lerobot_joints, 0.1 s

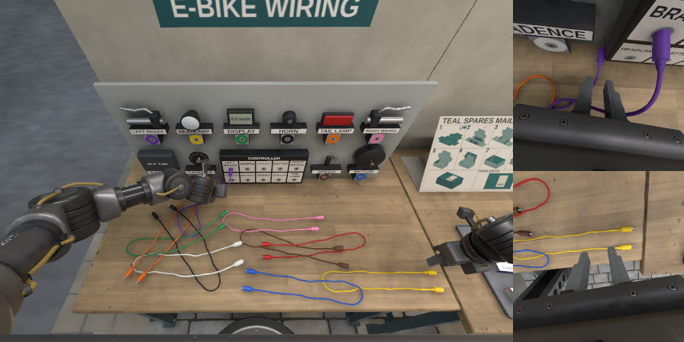R joints 8 77 -30 118 -70 -24 -68, 324 -490 954, 10 1 -99, 10 -99 0, 28. L joints 51 24 -85 77 -28 -46 -80, 623 149 857, 56 -8 -82, -15 -99 -1, 18. Torso joints 905. Base. Head 0 52. Camera 126 0 1595, 62 0 -78, 0 -100 0
{"right_j1.pos": 8.0, "right_j2.pos": 77.2, "right_j3.pos": -30.4, "right_j4.pos": 118.1, "right_j5.pos": -70.3, "right_j6.pos": -23.6, "right_j7.pos": -68.3, "right_grip.pos": 26, "left_j1.pos": 50.9, "left_j2.pos": 24.2, "left_j3.pos": -84.5, "left_j4.pos": 76.6, "left_j5.pos": -27.9, "left_j6.pos": -45.5, "left_j7.pos": -80.3, "left_grip.pos": 16, "t1.pos": 905.2, "forward.pos": 0.0, "left.pos": 0.0, "turn_left.pos": 0.0, "pan.pos": 0.0, "tilt.pos": 51.6}

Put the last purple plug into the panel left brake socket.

{"right_j1.pos": 8.0, "right_j2.pos": 77.2, "right_j3.pos": -30.4, "right_j4.pos": 118.0, "right_j5.pos": -70.3, "right_j6.pos": -23.5, "right_j7.pos": -68.3, "right_grip.pos": 26, "left_j1.pos": 50.8, "left_j2.pos": 23.9, "left_j3.pos": -84.8, "left_j4.pos": 76.0, "left_j5.pos": -27.4, "left_j6.pos": -45.3, "left_j7.pos": -80.6, "left_grip.pos": 16, "t1.pos": 905.3, "forward.pos": 0.0, "left.pos": 0.0, "turn_left.pos": 0.0, "pan.pos": -0.1, "tilt.pos": 51.6}
